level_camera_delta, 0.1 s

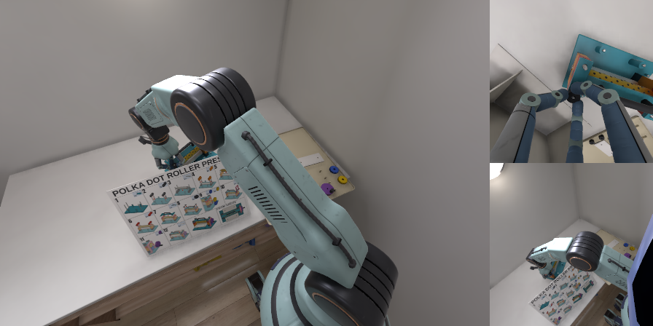R -280 615 430, 1 100 -1, 74 1 67, 15, tips 0 -13 145, 18 -3 145, -4 15 144. Base. Head -26 54. Camera 732, 0 81 58, 100 0 0

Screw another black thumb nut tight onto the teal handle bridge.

R499498502500501500485t501505498i491499497m504490497 B500500500
